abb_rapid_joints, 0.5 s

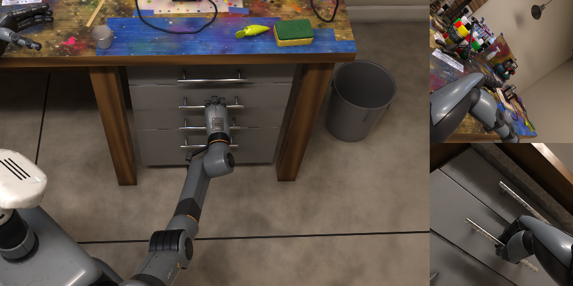R joints 49 -8 -28 26 -12 26 31, 746 147 20, 57 58 -58, 41 40 82, 0, tips 16 42 123, 24 53 125, 6 51 123, -13 54 122. L joints -9 31 59 121 -88 61 -123, 427 426 400, 66 -75 4, -75 -66 -1, 96, tips 17 13 122, 29 -106 124, 6 -107 125, -18 -107 121. Torso joints 281. Camera 9 -482 1354, 41 34 -85, 67 -74 3
T_ROB_R: MoveAbsJ [49.1,-8.2,-27.7,25.5,-11.6,25.9,30.7], vmax, fine, tool0;
T_ROB_R: g_MoveTo 0.0;
T_ROB_R: Set_thumb [16.1,42.2,122.5];
T_ROB_R: Set_index [24.0,53.3,124.7];
T_ROB_R: Set_middle [5.6,51.1,123.2];
T_ROB_R: Set_ring [-13.1,53.6,121.7];
T_ROB_L: MoveAbsJ [-8.7,31.2,58.5,120.9,-87.7,60.6,-122.8], vmax, fine, tool0;
T_ROB_L: g_MoveTo 96.0;
T_ROB_L: Set_thumb [16.8,12.6,122.0];
T_ROB_L: Set_index [29.1,-105.9,123.5];
T_ROB_L: Set_middle [5.6,-106.9,124.6];
T_ROB_L: Set_ring [-18.0,-107.0,121.0];
Set_torso [281.2];

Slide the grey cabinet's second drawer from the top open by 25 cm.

T_ROB_R: MoveAbsJ [29.7,6.7,-36.8,60.9,-13.3,14.3,36.9], vmax, fine, tool0;
T_ROB_R: Set_thumb [20.3,68.2,109.5];
T_ROB_R: Set_index [23.0,34.6,116.5];
T_ROB_R: Set_middle [5.6,45.6,120.3];
T_ROB_R: Set_ring [-13.1,48.3,119.6];
T_ROB_L: MoveAbsJ [-8.8,31.2,58.5,121.1,-87.7,60.5,-122.7], vmax, fine, tool0;
